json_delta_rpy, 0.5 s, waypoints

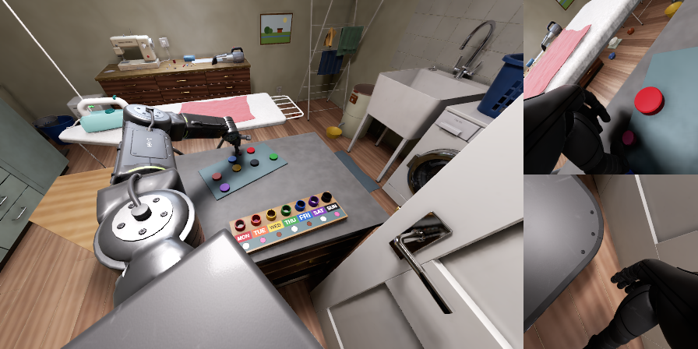R 42 -261 355, -49 -8 -87, 87 -2 -49, 81, tips 13 -10 103, 18 89 104, 3 90 105, -11 90 102, -24 88 86. L 472 640 823, 1 0 -100, -69 -72 0, 16, tips 14 -19 91, 14 -60 92, 5 -36 63, -8 -33 56, -18 -33 50. Base. Head 48 47. Camera 105 61 1362, 46 51 -73, 74 -67 0

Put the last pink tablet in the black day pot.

{"right": {"position": {"x": -0.1, "y": 0.1, "z": 0.0}, "thumb": {"thumb_x": 0.0, "thumb_y": 0.1, "thumb_z": 0.0}, "index": {"index_x": 0.0, "index_y": -0.1, "index_z": 0.0}, "ring": {"ring_x": 0.0, "ring_y": -0.1, "ring_z": 0.0}}, "left": {"position": {"x": 2.3, "y": -1.2, "z": -35.3}, "rotation": {"roll": -0.1, "pitch": 0.2, "yaw": -0.1}, "thumb": {"thumb_x": 0.0, "thumb_y": 0.1, "thumb_z": 0.0}, "index": {"index_x": 0.0, "index_y": 0.1, "index_z": 0.0}, "middle": {"middle_x": 0.0, "middle_y": 0.1, "middle_z": 0.0}, "ring": {"ring_x": 0.0, "ring_y": 0.1, "ring_z": 0.0}, "little": {"little_x": 0.2, "little_y": 0.3, "little_z": -0.6}}}
